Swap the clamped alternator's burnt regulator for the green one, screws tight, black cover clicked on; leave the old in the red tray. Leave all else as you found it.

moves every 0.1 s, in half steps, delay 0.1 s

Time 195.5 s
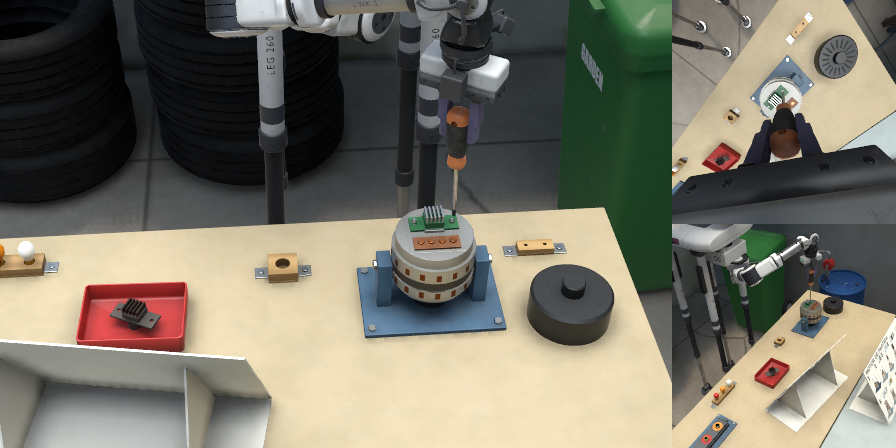C541 R543733562500600500592500462031e464703598

R506500501498380502500e508516487
R506500503498380500500e505500497
R505498505500378502500e504496501
R505500505500378502500e504496501
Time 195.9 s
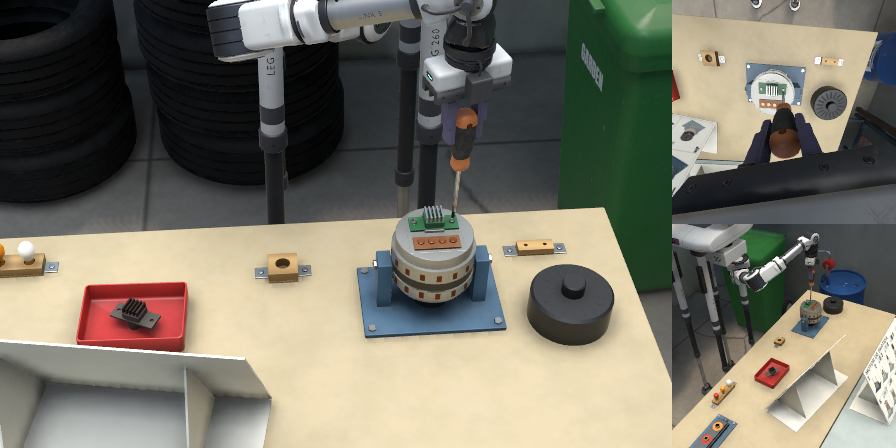C541 R545734562500600500589500547031e466708595

R503500505500380502500e502502498
R501498506500380500500e498498502
R501500506500378500500e498502500
R499500506498378500500e498498502
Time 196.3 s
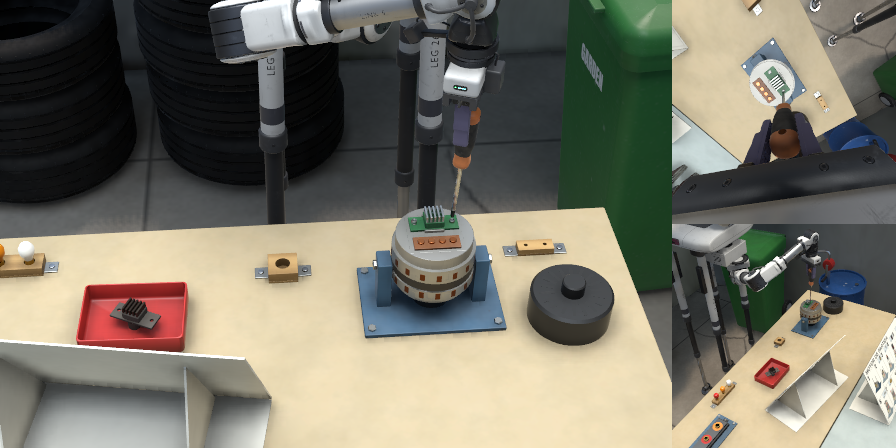C541 R545734563500600500521500598031e466708594

R499500506498378500500e496502501
R497500506500378502500e498500502
R495500505500378502500e495496505
R493500503500378500500e493498505
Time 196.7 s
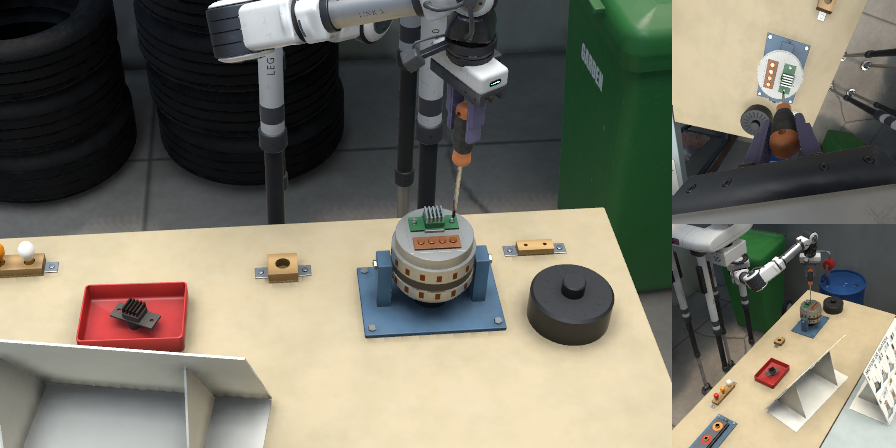C541 R545734564500600500437500578031e466708594

R493500503500378500500e493502503
R494500501500378500500e493496507
R494500499498378500500e495500503
R494498499498378500500e496502501
